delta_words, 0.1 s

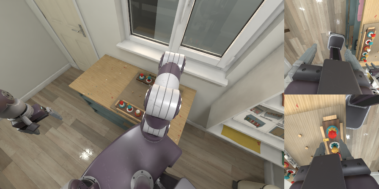R 104 775 291, 0 100 0, -48 0 -88, 48. L -452 510 158, 0 100 0, 73 0 68, 94. Base. Head -43 57. Camera 923, 0 84 54, 100 0 0

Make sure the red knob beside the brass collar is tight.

R left 3 up 7 away 4 ccw 3 open 22 L right 0
